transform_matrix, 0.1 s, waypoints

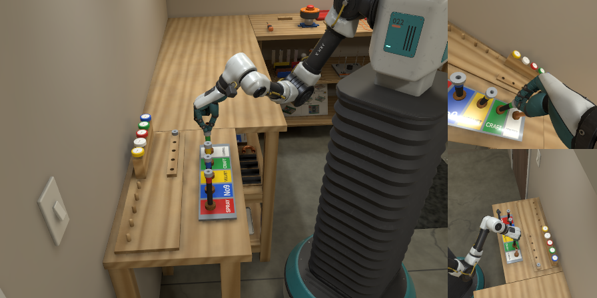R 435 -403 159, 1 -1 -100, 63 -77 1, 0, tips 15 40 124, 24 51 126, 6 51 125, -10 41 66, -22 39 59. Base. Camera 1108 364 784, -57 -59 -57, -70 71 -3
matrix: 0.773 0.634 0.010 0.435 0.634 -0.773 -0.006 -0.403 0.004 0.011 -1.000 0.159; gripper: 0.000; thumb: 0.015 0.040 0.124; index: 0.024 0.051 0.126; middle: 0.006 0.051 0.125; ring: -0.010 0.041 0.066; little: -0.022 0.039 0.059
base: 0.000 0.000 0.000

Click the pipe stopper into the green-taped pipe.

matrix: 0.773 0.634 -0.002 0.431 0.634 -0.773 -0.005 -0.402 -0.005 0.003 -1.000 0.137; thumb: 0.015 0.046 0.122; index: 0.023 0.048 0.125; middle: 0.006 0.048 0.124; ring: -0.010 0.041 0.062; little: -0.021 0.039 0.056
